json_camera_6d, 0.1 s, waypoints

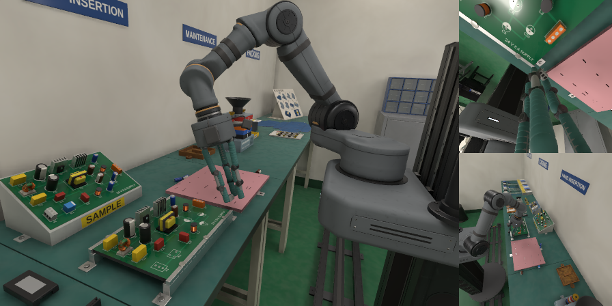R 9 104 662, 29 95 13, -81 16 57, 27. Base. Camera 353, 5 -96 -28
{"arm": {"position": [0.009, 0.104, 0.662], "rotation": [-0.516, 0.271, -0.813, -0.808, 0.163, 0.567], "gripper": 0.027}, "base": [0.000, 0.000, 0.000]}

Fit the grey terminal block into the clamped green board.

{"arm": {"position": [0.001, 0.126, 0.588], "rotation": [-0.419, 0.264, -0.869, -0.715, 0.493, 0.495], "gripper": 0.025}, "base": [0.000, 0.000, 0.000]}
